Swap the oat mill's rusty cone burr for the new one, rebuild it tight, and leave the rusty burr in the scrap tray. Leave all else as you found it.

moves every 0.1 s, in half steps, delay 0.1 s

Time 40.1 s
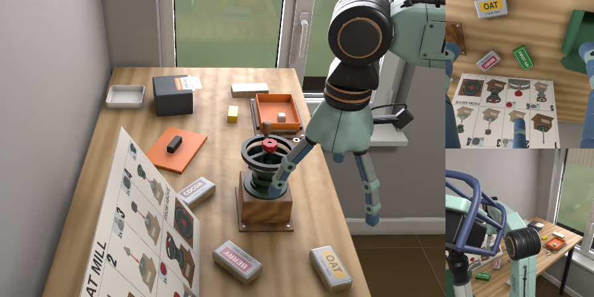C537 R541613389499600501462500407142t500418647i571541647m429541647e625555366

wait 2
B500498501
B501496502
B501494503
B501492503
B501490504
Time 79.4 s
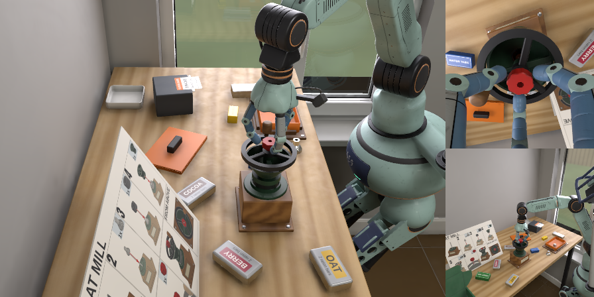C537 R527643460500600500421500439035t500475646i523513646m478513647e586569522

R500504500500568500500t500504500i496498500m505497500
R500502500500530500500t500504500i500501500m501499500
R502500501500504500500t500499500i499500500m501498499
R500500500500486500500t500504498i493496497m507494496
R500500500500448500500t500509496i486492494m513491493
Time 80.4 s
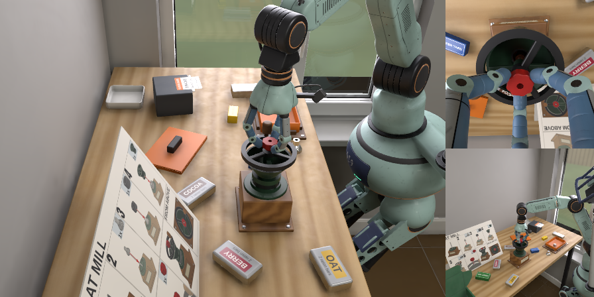C537 R527644460500600500457500410026t500479646i518512646m482511646e586569522

R502498501500390500500m517491491
R502498501500390500500
R502498501500390500500
R502498501500392500500
R502498501500390500500
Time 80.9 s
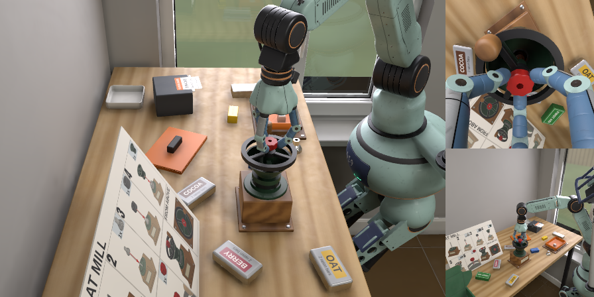C537 R526644460500600500556500417026t500479646i518512646m482511646e586569522

R502498501500388500500
R500498503500390500500
R500498503498398499500t500508497i490491495m513493494
R500498503500432500500t500503499i496497498m505498498
R500500503500472500500t500499500i501501500m499501500
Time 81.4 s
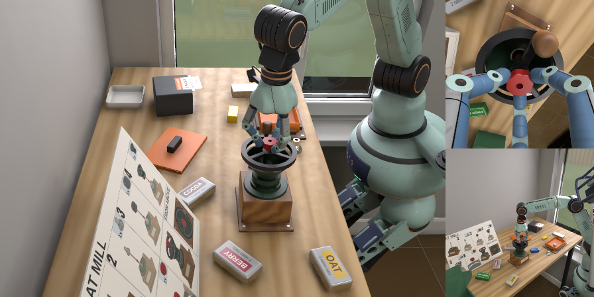C537 R527644460500600500600500501026t500479646i518511646m482511646e586569522

R500500503500496500500t500497500i503502500m498502500
R500500500500512500500t500497500i504502500m497502500
R500498500500546500500
R500496500500578500500i502501500
R500496500500594500500t500499500i501500500m498501500
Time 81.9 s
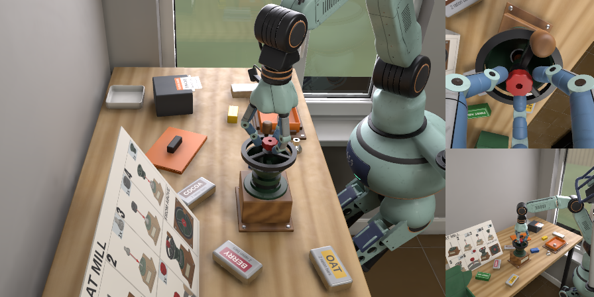C537 R527644460500600500599500484035t500475646i522514646m478513647e586569522

R500496500500596500500t500499500
R500496500500596500500t500498500i501500500
R500496500501596498500
R500498500501596498500
R500500500502598501500
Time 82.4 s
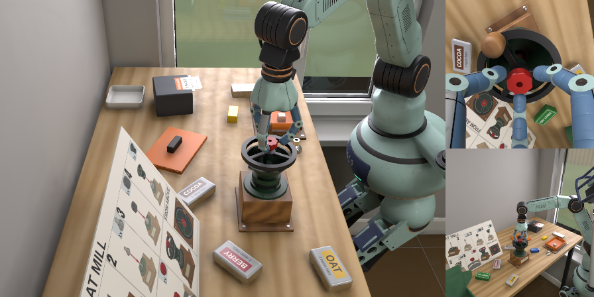C537 R527643460500600500556500417037t500473646i523514646m477514647e586569522

R500502500502596501500
R500502500500596500500
R498504499500598500500
R500504500500596500500t500504501i497497501m504497500
R500504500500596500500
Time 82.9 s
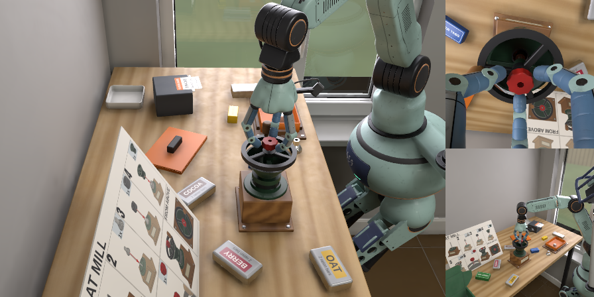C537 R527643460500600500467500405038t500473646i523514646m476514647e586569522

R500504500500590500500t500504500i496497500m505497500
R500502500500560500500t500506500i495497500m505498500
R500502500500526500500t500506500i494497500m501500500
R502500501500504500500t500501499i498499499m502498499
R500500500500488500500t500505497i491496496m508494496
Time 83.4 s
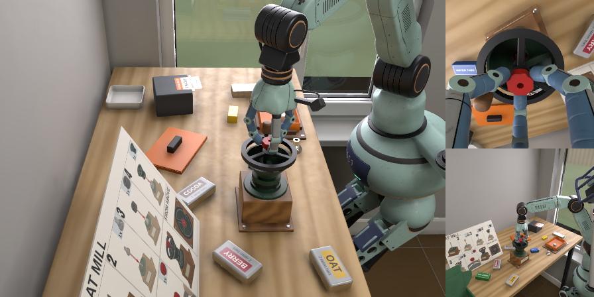C537 R527644460500600500417500444029t500479648i520511648m480512647e586569522

R500502500500454500500t500509495i486492492m515490492
R500500500500420500500t500509496i487493493m513492493
R500500500500406500500m513494494
R500500500500404500500t500509496i487492493m515494493
R502498501500404500500t500511496i486490493m517493493
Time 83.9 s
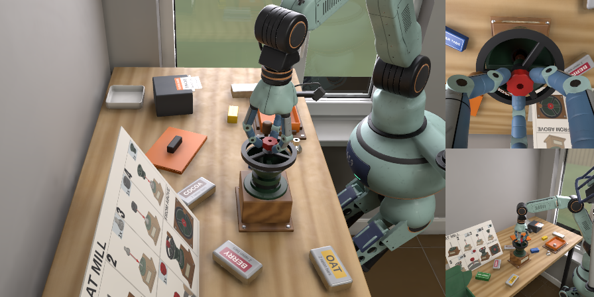C537 R527644460500600500455500411027t500479646i518511646m480510646e586569522

R502498501500404500500t500512495i484489492m518492492
R502498501500402500500i484489491m518492491
R502498501500402500500
R502498501500404500500
R502498501500404500500
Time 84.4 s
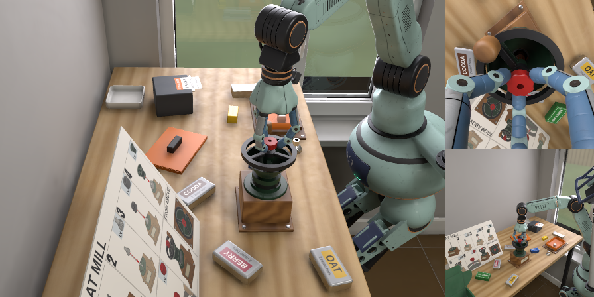C537 R526644460499600500552500415026t500480646i518511646m481510646e586569522

R502496501500404500500
R502496501500402500500m519493491
R502494501500404500500
R502496501500410500500
R502498501500444500500
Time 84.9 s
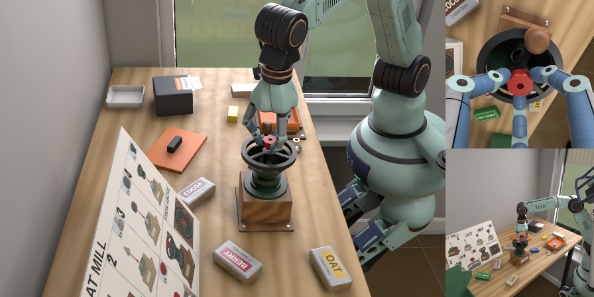C537 R527643460499600500599500489026t500479646i519510646m482511646e586569522

R502498501500482500500
hold
hold
R500484503
R500470503
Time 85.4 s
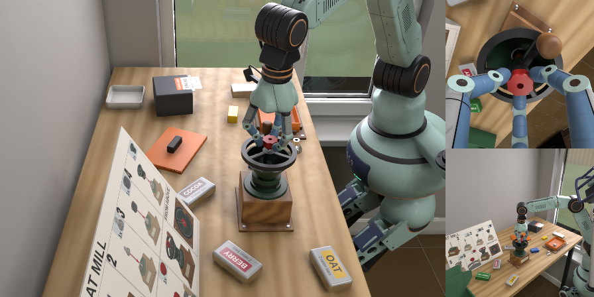C537 R527643460500600500600500505026t500479646i519510646m482510646e586569522

R502458501
R500454503t500510496i485492493m514494494
R493450512500506500500t500508496i487494494m511495495
R484450528501510498500
R474468556501512498500t500508497i486494494
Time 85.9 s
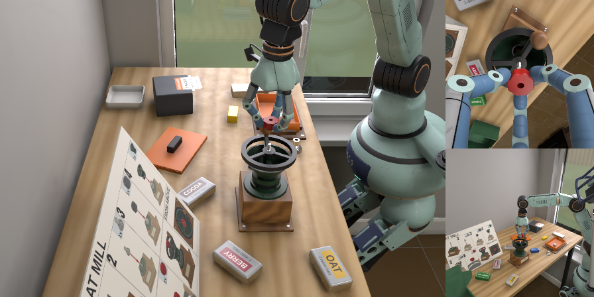C537 R526631462499600500600501502026t500479646i520510647m483511646e587568524

R463488579500514500500
R458500588500514500500
R457504592500514500500
R457512592500516500500t500509496i484493493m513494494
R459522590502518501500t500511495i483492491m514493493
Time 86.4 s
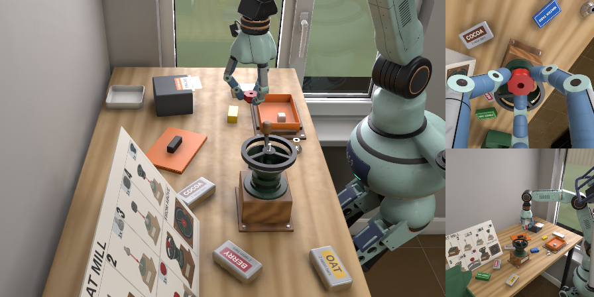C537 R515629484500600499599500489027t500479646i520510647m482511646e588565532

R461538585502518501500i481491490m516492492
R463552576502518501500t500511495
R469570565502520501500i482491491
R476582550502520501500
R483592536502518501500
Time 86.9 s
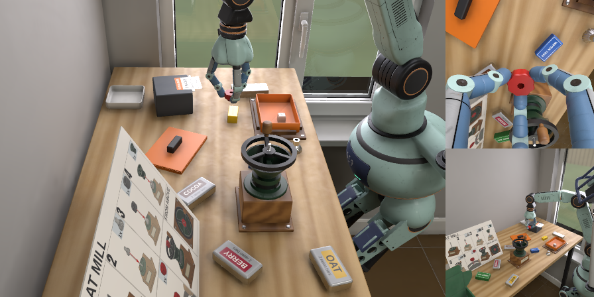C537 R506643505500600499596500471026t500480646i520510646m482511646e586565538

R488598524500516500500
R494598513500516500500
R498600506502516501500
R500600500502514501500
R501598498500512500500
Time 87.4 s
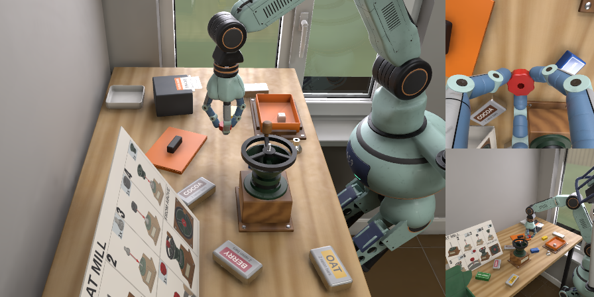C537 R503667510500600500591500458026t500480646i520510646m482511646e578569537

R502580501500508500500
R502558501
R500540500i481492491
R500526500t500509497i486494494m512494495
R500514500t500503499i495498498m504498498
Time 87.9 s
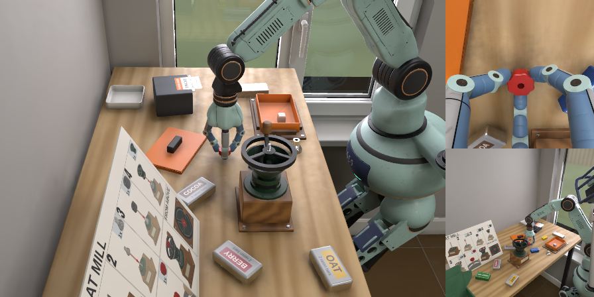C537 R503688510500600500588500453026t500480646i520511646m482511646e570575534

Rt500499500i501500500m499501500
Rt500497500i503501500m497502500
Rt500495500i504502500m496502500
Rt500493500i505503500m494503500
Ri503503500m495502500
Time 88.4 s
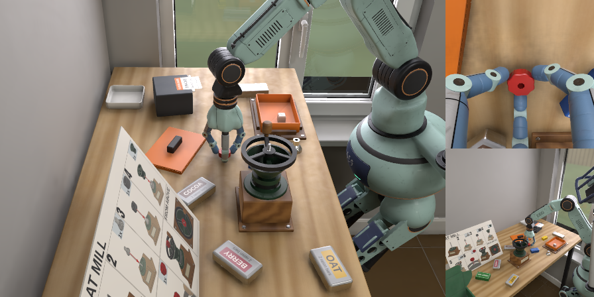C537 R503689510500600500588500453034t500476646i523512647m479513646e570575534

Rm497501500
hold
hold
R500476500
R500450500i499499500m501499500
R500424500t500503499i494497498m505497498
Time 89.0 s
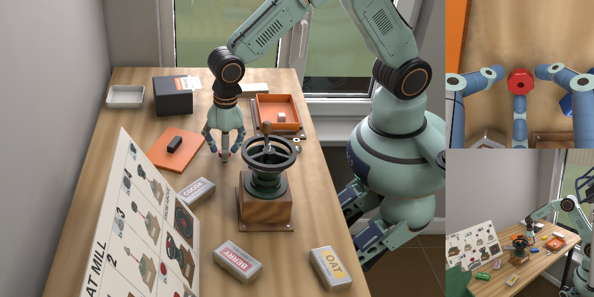C537 R504688510500600500588500453042t500471646i525515647m475515647e571575534

R500406500t500499500i499499500m500499500
R500398500t500504499i495497498m505497498
R500398497t500500501i502501501m498501501
R503398490t500500501
R507400482
